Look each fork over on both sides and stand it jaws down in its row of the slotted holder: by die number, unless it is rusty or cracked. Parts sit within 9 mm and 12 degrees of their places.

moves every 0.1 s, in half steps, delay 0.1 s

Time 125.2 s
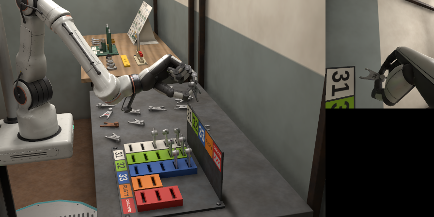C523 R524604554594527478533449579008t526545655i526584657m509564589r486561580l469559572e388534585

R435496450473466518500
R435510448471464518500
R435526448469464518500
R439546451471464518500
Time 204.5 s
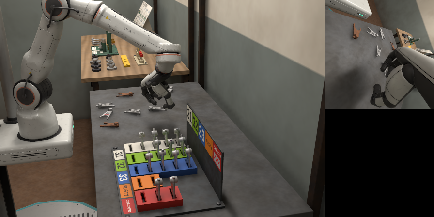C523 R494646612527594520433504574028t523532656i523601657m509562605r486557593l470555584e410540592

R517514625496492509500
R519512627498492509500
R521512626497494507500
R521512624497494507500
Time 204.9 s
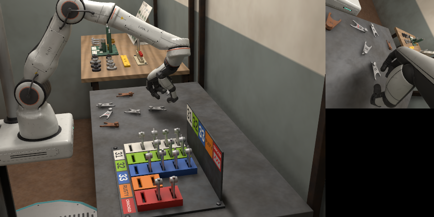C523 R498650639519597516428502570028t523532656i523601657m509562605r486557593l470555584e418545601

R519510625499494506500
R519510625501494504500
R517510627501494504500
R514510624501494504500
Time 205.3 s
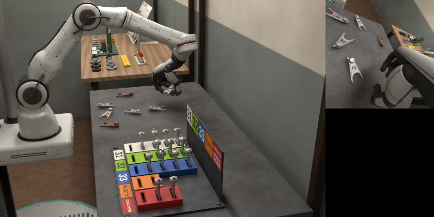C523 R502652666513598513425501566028t523532656i523601657m509562605r486557593l470555584e428554613

R511508624500496502500
R509508625502496502500
R505508617504496501500
R505510607506496501500
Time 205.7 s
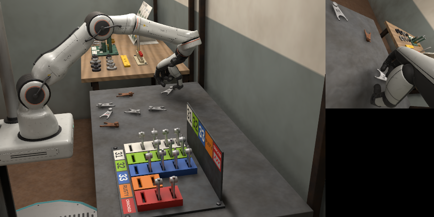C523 R505655693509599512423499563028t523532656i523601657m509562605r486557593l470555584e436567627

R502512579506496499500
R500514549
R500506522
R501500506504500499500
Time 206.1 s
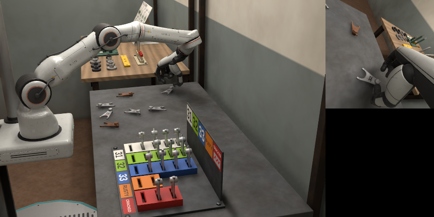C523 R505658710508599514421498561028t523532656i523601657m509562605r486557593l470555584e440579636

hold
R499498496
R497500496t500502499i500498500
R501506494t501505499i501495500
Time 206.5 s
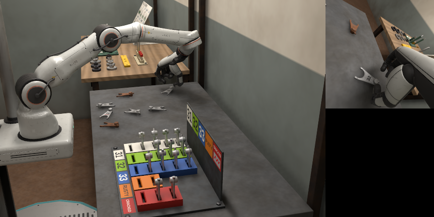C523 R506658711508598515421497561028t523532656i523601657m509562605r486557593l470555584e440579636

R502514491
R500524492502502500500t501504500i501495500
R499528494t500505500i500495500
R499524494t500504500i500495500
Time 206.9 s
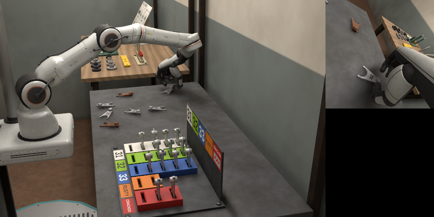C523 R506662710508598516421497561021t524536655i524596657m509562605r486557593l470555584e440579635

R499518496i500495500
Rt501502500i501494500
Rt501502500i501495500
Rt500503500i500495500
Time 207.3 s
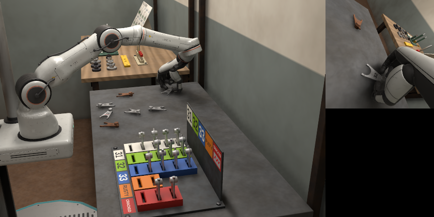C523 R506665710508598516421496562014t524540655i525590657m509561605r486557593l470555584e441580635

Rt500503500i500495500
Rt500504500i501495500
Rt500504500i501495500
R500502498t500502499i500497499m500500499r500500499l501500499
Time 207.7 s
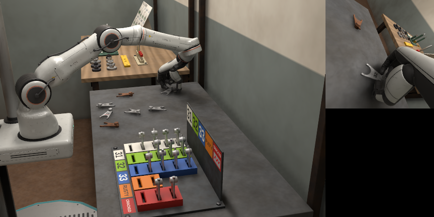C523 R506665710508598516421496562008t524544655i526585657m509561605r486557593l470555584e441580635

Rt501505497i501494497m500500496r500500496l501501496
Rt501508496i501492495m500500495
Rm500500495r500500496l501501496
Rt501510497i502491497m500500495r500500496l501501497
Rm500500496r500500496l501501497
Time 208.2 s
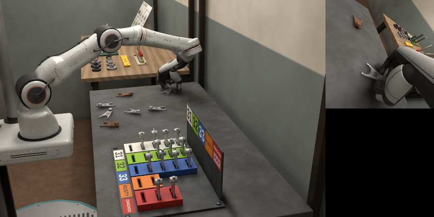C523 R506666710508598516421497562007t525545654i526584655m509562600r486557589l470556581e441580635

Rm500500496r500501496l500501497
Ri501491496m500500496r500501496l500500497
R497500496m500500496r500501496l500501497
R497496496m500500496r499501496l500501497
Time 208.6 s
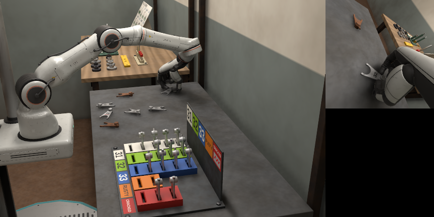C523 R506666710508598516421496562006t525545654i526584656m509562595r486557584l470558577e441580635

R499492494
R498484492m500501497r499502498l500501498
R498476488
R496474478500498500500
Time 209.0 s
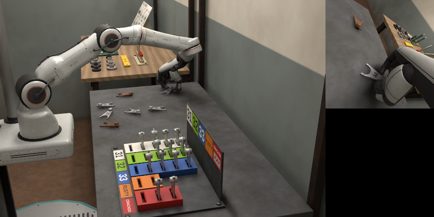C523 R506665709508598516421497562006t525545654i525584656m509562591r486558581l469559573e441579635

R495472466500496500500m500502499r500502499l500500499
R494470450500496500500
R493464434500494500500
R490466410498492500500
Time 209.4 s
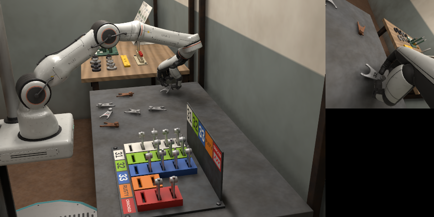C523 R505659702508598517420497560008t525545654i525584656m509564589r486561580l469559572e439573631

R488472390498490502500
R488478380500490502500
R488486378498492502500
R486492378498492500500
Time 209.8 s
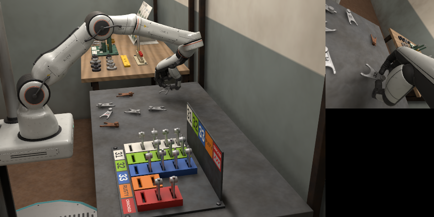C523 R503653681508598518416497554008t525545654i525584656m509564589r486561579l469559572e435563621

R485496374498490500500
R487500374498490502500
R487508376496492503500
R488514378496490503500
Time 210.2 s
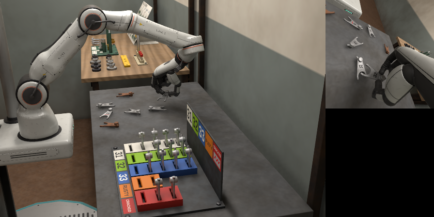C523 R500652654507598519413497549008t525545654i525584656m509564589r486561579l469559572e432556611

R486520380496490501500
R487534386496490501500
R489542402498490500500
R493540436
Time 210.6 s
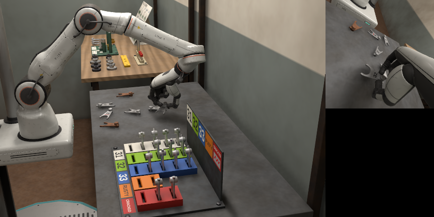C523 R498657629505598518410496543008t525545654i525584656m509564589r486561579l469559572e431555602

R496530470
R498518490496498501500
R499510494
hold
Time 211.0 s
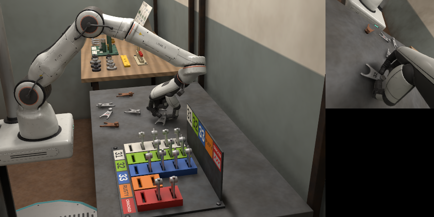C523 R497664620504598518408496540008t525545654i525584656m509564589r486561579l469559572e433557599

hold
hold
hold
hold
R498500498
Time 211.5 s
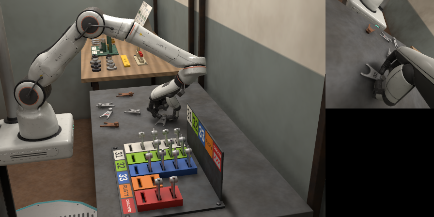C523 R497665620504598518408496540008t525545654i525584656m509564589r486561579l469559572e434557599

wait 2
R500498498
hold
Rt501507497i501493497
R498502498t500502499i500498499
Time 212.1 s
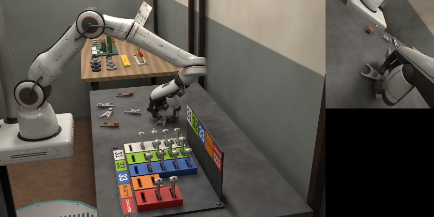C523 R497665620504598518408496540008t525545654i525584656m509564589r486561579l469559572e434557599

R498504498t500499500i500501500
Rt500499500i500501500
Rt500498500i500502500
Rt500498500i500502500
R498500500498500500500t500494500i499508500m500499503r500499502l500499502
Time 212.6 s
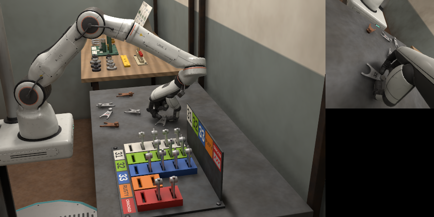C523 R497665619504598518408496540010t525543654i525585656m509564589r486561579l469559572e434557599

R498498500489500504500t499491501i498512500m500499508
R498496502477500509500t499491501i498512500m500499508r500497508l501497507
R499496504462500514500t499496500i499505500m500500509r500498506l501499504
R499498504451498518500t500502500i500499500m500499508l501498508
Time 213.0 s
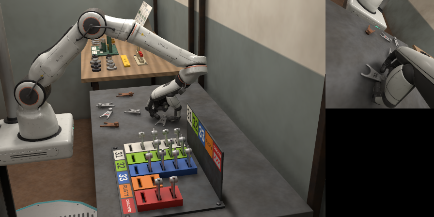C523 R497665619500600509409497540024t524535655i524597656m509563596r486559583l468558575e435558601

R499500506445498521500t500504500m500499507r500500503l501499506
R499500504447500521500r500500503
R498504502454500515500m500500502r500500503
R498506500467498511500r500500503l501500501
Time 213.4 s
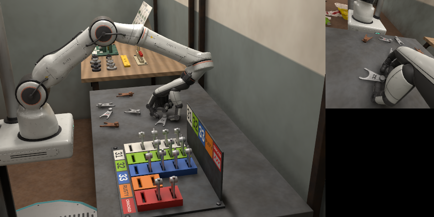C523 R496665618486595471409499540021t524537655i524596656m509562604r486558589l469556583e442569611

R498504498483498505500r500500503l501500501
Rr500500503
Rr500499502
Rt500502499i500498499m500500499r500500499l500500499
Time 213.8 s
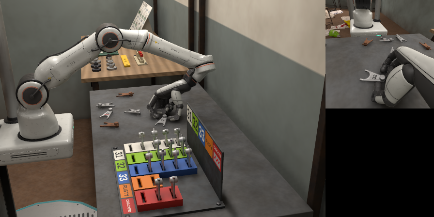C523 R496665617482588457408500540020t524538655i524596656m509562605r486558593l470555585e445574615

Rt500503499i500497499m500500496r500500496l500500496
Rt501504499i501496499m500500495l501500496
Rt501505499i501495499m500500495r500500496l501501496
Rt500498501i500501501m500499500r500500499l501500499
Rt500502501i500497502m500500506r500500505l500500504
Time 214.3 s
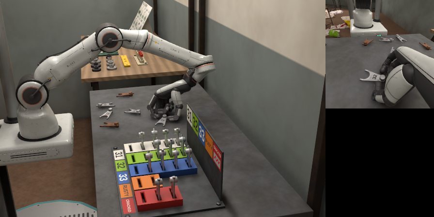C523 R496665617482588457408500540014t524541653i525592655m509562600r486557589l470556580e445574615

Rt500502501
Ri500496501
R498500498500498500500t500504500i500495500
R495500497t500504500i501495500
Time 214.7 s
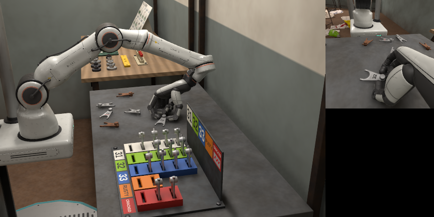C523 R496665617482588457408500540011t525543655i525589657m509562605r486557594l470556584e445574615

R495498497500498500500i501495500
Rt500501499i500498499m500500499r500500499
Rt501505497i501494496m500500496r500500496l500500497
Rm500499495l501500496
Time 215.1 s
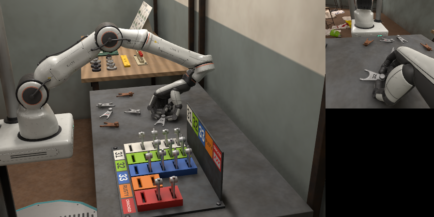C523 R495665617482588457408500538008t525545655i525586657m509562606r486557594l470556584e445574615

Rt500505498i501495498m500500495r500500496l501501496
Rm500500495r500500496l501501496
Rm500500495r499500496
Rm500500496r499500496l500501497
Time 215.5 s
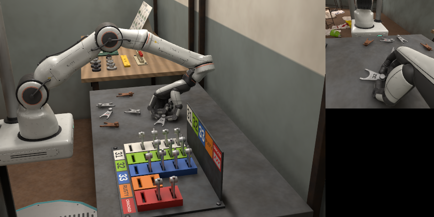C523 R495665617482588457408500538007t525545654i525585656m509562599r486557589l470557580e445574615

Rm500500496r500501496l500501497
Rm500500496r500501496l500501497
hold
Rm500501496r499501497l500501497
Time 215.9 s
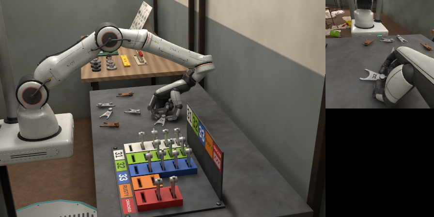C523 R495665617482588457408500538007t524545654i525585656m509562594r486558584l470558576e445574615

hold
hold
Rt501505498m500501499r500502498l500501499
hold
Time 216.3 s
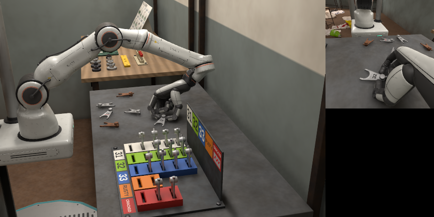C523 R495665617482588457408500538007t524545654i525585656m509563590r486559581l469559573e445574615

hold
R498496498
R498490498
R497482496502500500500
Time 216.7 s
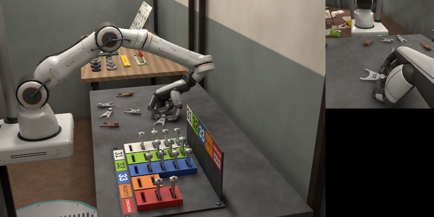C523 R495665617482588457408500538008t525545654i525585656m509564589r486560580l469560572e445574615

R497476495504500497500
R496474489507502495500
R495472487513504491500t501506498r500501500
R495470483518506486500t501507498i501494498
